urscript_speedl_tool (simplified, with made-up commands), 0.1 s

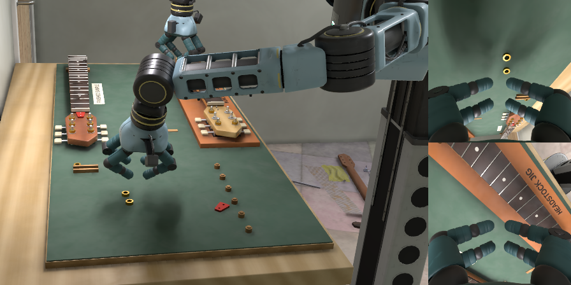R -63 471 1613, 0 100 0, 84 0 -54, 13, tips 19 -15 109, 19 15 109, -19 14 109, -19 -14 109. L -112 514 1015, -17 94 31, -96 -9 -27, 17, tips 19 16 109, 19 -17 109, -19 -17 109, -19 17 109. Base. Camera 574, 3 40 92, 100 -7 0

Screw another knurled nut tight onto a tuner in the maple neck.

right: speedl(in_tool([0.000, 0.000, 0.000, 0.00, 0.00, 0.00]), a=5)
right: rq_move(225)
right: set_thumb([0.000, 0.000, 0.000])
right: set_index([0.000, 0.000, 0.000])
right: set_middle([0.000, 0.000, 0.000])
right: set_ring([0.000, 0.000, 0.000])
left: speedl(in_tool([0.038, 0.042, 0.043, -0.03, -0.07, -0.48]), a=5)
left: rq_move(216)
left: set_thumb([0.000, 0.000, 0.000])
left: set_index([0.000, 0.000, 0.000])
left: set_middle([0.000, 0.000, 0.000])
left: set_ring([0.000, 0.000, 0.000])
set_base([0.000, 0.000, 0.00])
